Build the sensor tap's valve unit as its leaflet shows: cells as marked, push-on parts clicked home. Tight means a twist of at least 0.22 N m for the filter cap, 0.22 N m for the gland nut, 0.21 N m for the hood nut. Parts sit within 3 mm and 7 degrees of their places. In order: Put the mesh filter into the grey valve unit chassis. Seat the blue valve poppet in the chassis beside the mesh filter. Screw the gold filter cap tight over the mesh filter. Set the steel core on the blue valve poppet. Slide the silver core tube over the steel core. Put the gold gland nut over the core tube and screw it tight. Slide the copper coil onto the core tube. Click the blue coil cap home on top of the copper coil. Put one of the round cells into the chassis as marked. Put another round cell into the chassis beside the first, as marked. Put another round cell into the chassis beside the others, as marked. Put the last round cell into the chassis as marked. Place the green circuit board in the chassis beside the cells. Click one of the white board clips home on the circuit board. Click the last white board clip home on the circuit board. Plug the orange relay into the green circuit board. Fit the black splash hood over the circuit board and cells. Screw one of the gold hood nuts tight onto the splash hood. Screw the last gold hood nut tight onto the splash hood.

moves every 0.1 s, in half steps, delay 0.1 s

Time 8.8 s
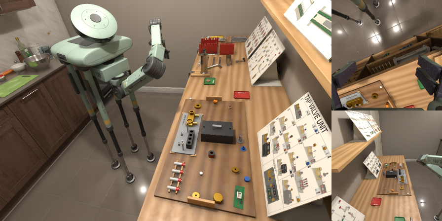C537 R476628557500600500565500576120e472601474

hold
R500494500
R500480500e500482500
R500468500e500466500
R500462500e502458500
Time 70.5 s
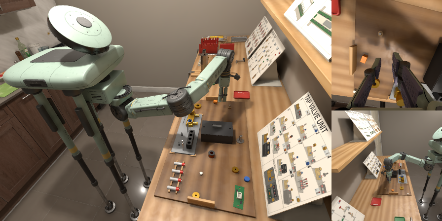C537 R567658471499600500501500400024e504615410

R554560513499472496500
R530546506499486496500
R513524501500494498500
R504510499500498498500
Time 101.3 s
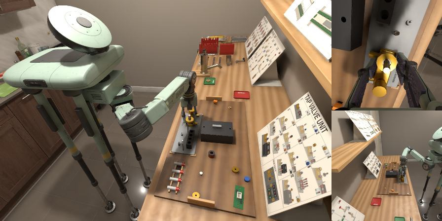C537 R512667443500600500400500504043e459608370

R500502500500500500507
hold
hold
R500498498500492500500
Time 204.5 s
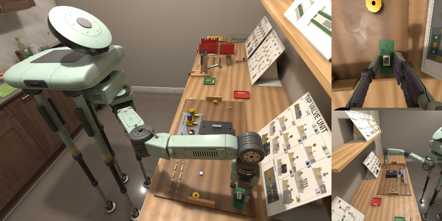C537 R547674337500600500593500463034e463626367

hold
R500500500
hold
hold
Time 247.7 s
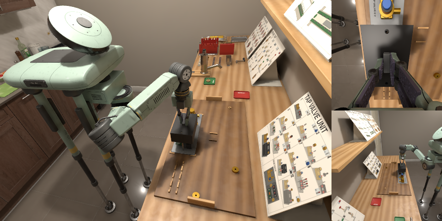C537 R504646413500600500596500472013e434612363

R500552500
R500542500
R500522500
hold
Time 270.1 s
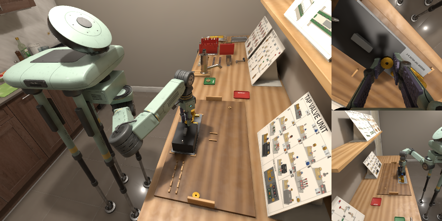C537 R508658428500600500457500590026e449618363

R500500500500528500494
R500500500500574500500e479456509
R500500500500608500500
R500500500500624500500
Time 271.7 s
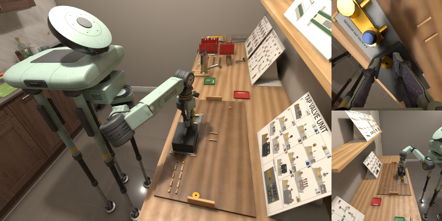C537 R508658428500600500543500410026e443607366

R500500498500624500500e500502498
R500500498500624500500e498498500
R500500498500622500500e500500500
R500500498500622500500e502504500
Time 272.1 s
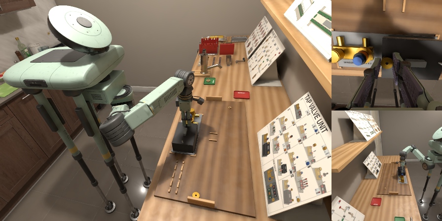C537 R508659428500600500457500410026e443607366

R500500498500624500500e498500500
R500500498500624500500e498496502
R500500498500624500500e500502498
R500500498500624500500e493488504
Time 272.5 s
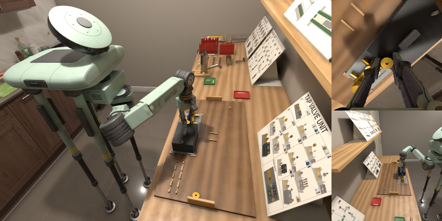C537 R508659428500600500403500477026e443607366

R500500500500596500500
R498500500500550500500
R498500500500514500500
hold
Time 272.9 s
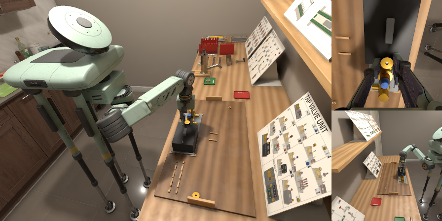C537 R508659428500600500402500521026e442603367

hold
R500500500500498500510
R500500500500498500507
hold
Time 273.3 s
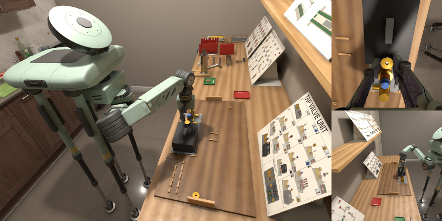C537 R508659428500600500402500521032e442603367

hold
R500500500500476500500
R500500500500432500500
R500500500500400500500e527558482
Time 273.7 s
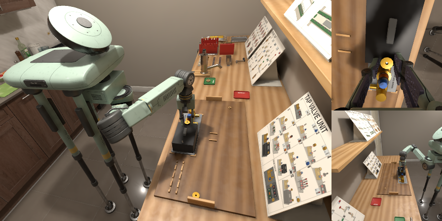C537 R508658428500600500400500498033e443607366

R500500500500390500500
R500500500500388500500e522544489
R500500500500388500500e511522495
R498500500500388500500e500500500
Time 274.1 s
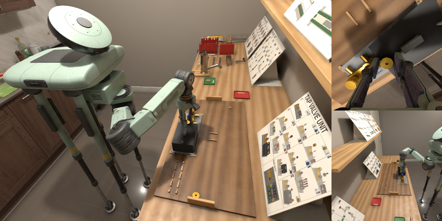C537 R508658428500600500433500426033e447616364

R500500500500388500500e502502500
R500500500500386500500e500498500
R500500500500386500500e500500500
R500500500500388500500e502502500
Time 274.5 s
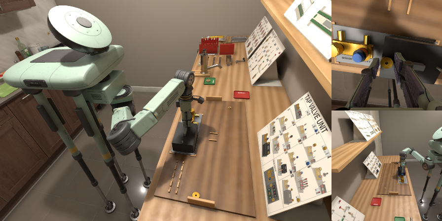C537 R508659428500600500509500400033e447616364

R500500500500388500500e500500500
R500500500500386500500e496494501
R500500500500388500500e498496500
R500500500500386500500e496494501
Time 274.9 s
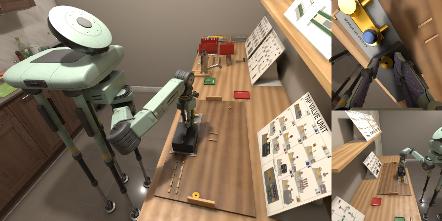C537 R508658428500600500579500439033e447616364

R500500500500388500500e502504500
R500500500500388500500e500500500
R500500500500388500500e500500500
R500500500500388500500e502502500
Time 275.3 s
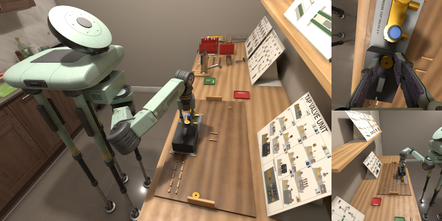C537 R508659428500600500599500515033e447615364

R500500500500384500500e500500500
R500500500500386500500e502504500
R500500500500386500500e500500500
R500500500500386500500e500500500
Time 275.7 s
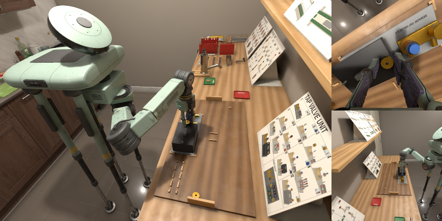C537 R508658428500600500555500583033e448616364

R500500500500386500500e500500500
R500500500500388500500e498498500
R502500500500384500500e506510499
R500500500500412500488
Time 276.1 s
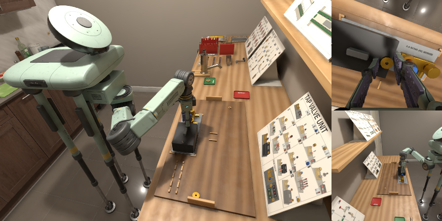C537 R508658428500600500476500597033e448617363

R500500500500456500500
hold
hold
R500500500500500500500
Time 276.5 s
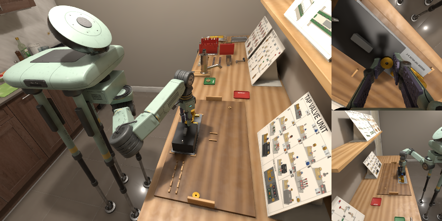C537 R508658428500600500457500591026e449619363

R500500500500500500494
R500500500500526500500
R500500500500574500500e481458508
R500500500500610500500
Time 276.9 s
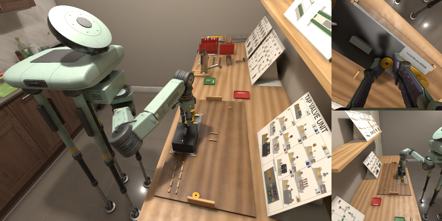C537 R508658428500600500480500598026e447616364

R500500500500622500500e469432519
R500500500500622500500e482460512
R500500500500624500500e493484506
R500500500500622500500e498494502
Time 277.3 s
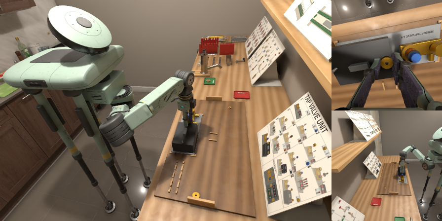C537 R508659428500600500564500577026e443607366

R500500500500622500500e500500500
R500500500500622500500e502502500
R500500500500622500500e498496502
R500500500500620500500e500500500
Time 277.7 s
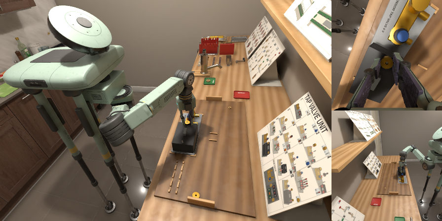C537 R508659428500600500600500500026e443606366

R500500500500624500500e505510497
R500500500500622500500e505510497
R500500500500622500500e498498500
R500500500500622500500e500500500
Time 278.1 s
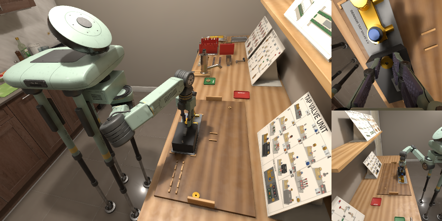C537 R508659428500600500563500422026e443607366

R500500498500624500500e502504498
R500500498500626500500e500500500
R500500500500624500500e496496501
R500500500500624500500e500502500
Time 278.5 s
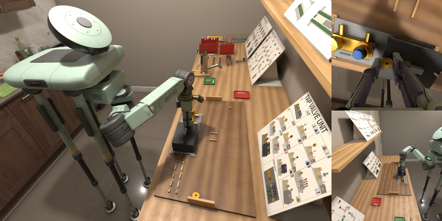C537 R508659428500600500479500402026e443607366

R500500500500624500500e500502498
R500500500500622500500e500498500
R500500500500622500500e500502498
R500500500500622500500e500504498
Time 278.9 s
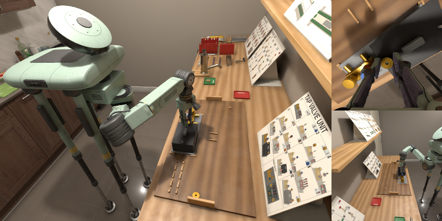C537 R508659428500600500410500456026e444607366

R500500500500622500500e494492501
R500500500500596500500
R500500500500548500500
hold
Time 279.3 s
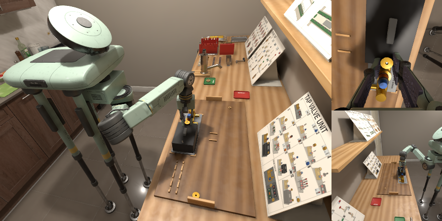C537 R508659428500600500402500520026e442604367

hold
hold
R500500500500500500510
R500500500500500500507
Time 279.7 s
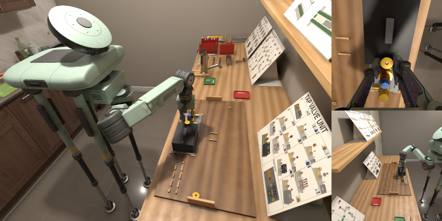C537 R508659428500600500402500521026e442604367

hold
hold
R500500500500472500500e508522492
R500500500500426500500
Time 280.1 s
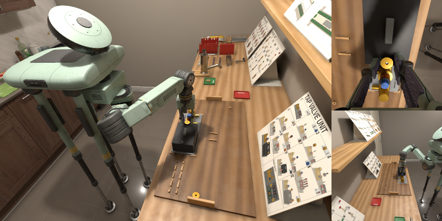C537 R508659428500600500401500513033e443606366

R500502500500392500500
R500500500500380500500
R500500500500376500500e517534492
R500500500500378500500e504504499
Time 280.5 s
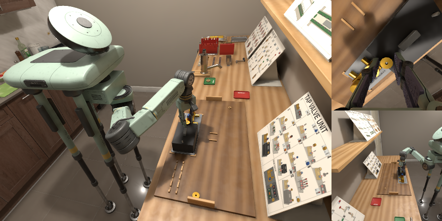C537 R508659428500600500424500435033e447616364

R500500500500378500500e500498500
R500500500500376500500e500498500
R500502500500378500500e500502500
R500500500500376500500e502504500
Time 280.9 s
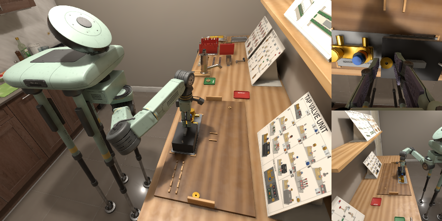C537 R508659428500600500503500400033e447616364

R500500500500378500500e500500500
R500500500500378500500e496492501
R500500500500376500500e502504500
R500500500500378500500e502504500
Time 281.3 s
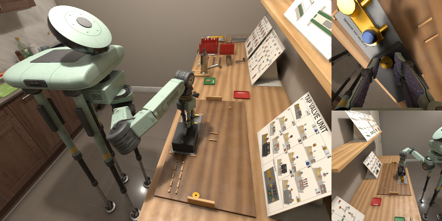C537 R508659428500600500579500439033e448616364

R500500500500378500500e498498500
R500500500500376500500e498498500
R500500502500378500500e498498498
R500500500500378500500e502502500
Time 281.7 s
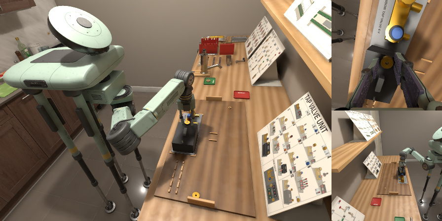C537 R508659428500600500597500523033e447616364

R500500500500376500500e502506498
R500500500500378500500e498498500
R500500500500376500500e497492503
R500500500500376500500e502504500
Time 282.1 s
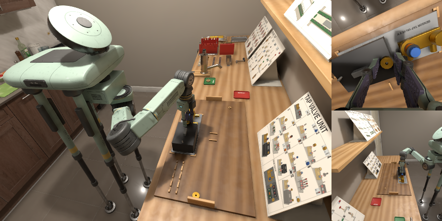C537 R508659428500600500542500591033e447616364

R500500500500404500479
R500500500500450500500
hold
R500500500
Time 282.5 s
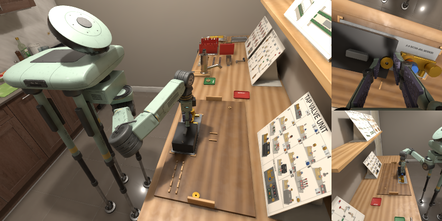C537 R508659428500600500500500600027e449619363

hold
hold
hold
hold
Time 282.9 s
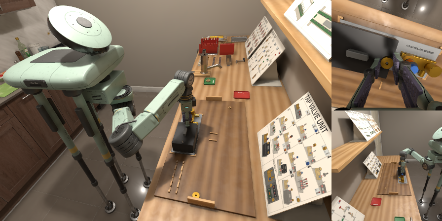C537 R508659428500600500500500600026e449619363

R500500500500524500500
R500500500500570500500e481458508
R500500500500604500500
R500500500500614500500
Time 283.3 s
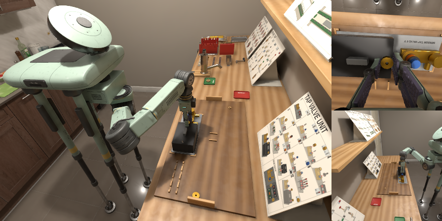C537 R508659428500600500542500591026e445612364

R500500500500616500500e486470509
R500500500500618500500e495488505
R500500500500616500500e497492503
R500500500500616500500e502502500
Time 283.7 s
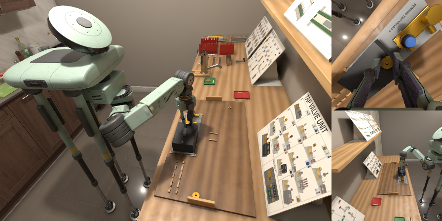C537 R508659428500600500596500529026e443607366

R500500500500616500500e503506497
R500500500500616500500e498496502
R500500500500614500500e498496502
R500500500500616500500e500500500
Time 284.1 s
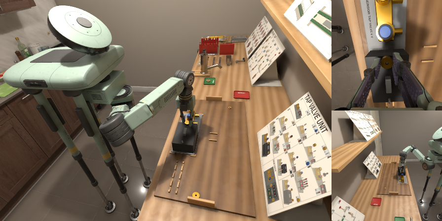C537 R508659428500600500585500447026e443607366

R500500500500616500500e500498500
R500500498500616500500e502504498
R500500498500614500500e502508498
R500500498500616500500e498498500
